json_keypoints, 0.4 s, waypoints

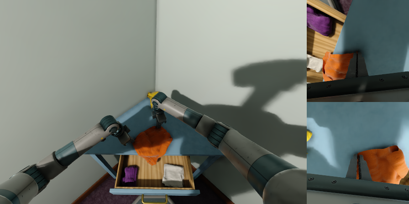R 602 -36 813, -2 -1 -100, -95 -30 2, 7. L 494 135 819, 14 -27 -95, 82 57 -4, 2. Base. Head 0 49. Camera 133 1 1596, 66 0 -75, 0 -100 0
{"right": {"points": [604.4, -34.2, 933.0, 615.1, -31.6, 812.8, 589.5, -39.5, 813.3]}, "left": {"points": [476.9, 167.6, 933.0, 503.0, 141.3, 818.3, 485.1, 128.8, 819.2]}, "base": [0.0, 0.0, 0.000], "head": [0.000, 0.848]}

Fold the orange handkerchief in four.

{"right": {"points": [603.2, -42.9, 949.8, 611.6, -34.1, 829.8, 588.2, -41.4, 830.1]}, "left": {"points": [477.9, 167.0, 946.9, 503.2, 140.2, 832.3, 486.7, 128.8, 833.1]}, "base": [0.0, 0.5, 0.000]}
